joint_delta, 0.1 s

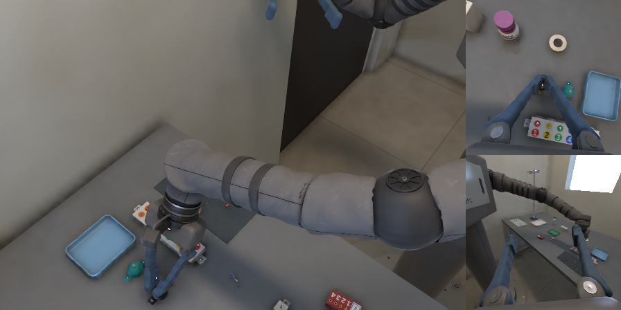R joints 6 38 20 113 -88 110 -103, 394 -250 317, 5 100 -7, 97 -3 23, 124. L joints 80 4 -107 47 -145 87 75, 742 141 41, 37 38 -85, 72 -69 0, 4. Camera 653 503 831, -10 -63 -77, -99 16 -1

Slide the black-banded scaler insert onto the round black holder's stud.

L496498500495499496501496
